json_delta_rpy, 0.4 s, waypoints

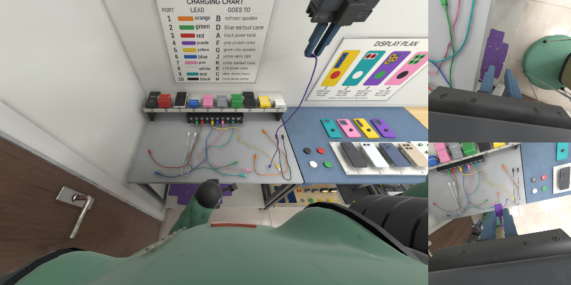R 503 -343 1371, 17 -4 -98, -16 -99 1, 15. L 336 -61 845, 28 -18 -94, -95 10 -30, 21. Base. Head -9 54. Camera 127 -17 1550, 57 -9 -81, -16 -99 0

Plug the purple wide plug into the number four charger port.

{"right": {"position": {"x": 85.7, "y": -2.9, "z": -115.4}, "rotation": {"roll": 0.3, "pitch": -0.3, "yaw": 11.5}, "grip": 0.00}, "left": {"position": {"x": 0.0, "y": -0.9, "z": 0.0}}, "base": {"forward": 0.0, "left": 0.1, "turn_left": 0.0}}
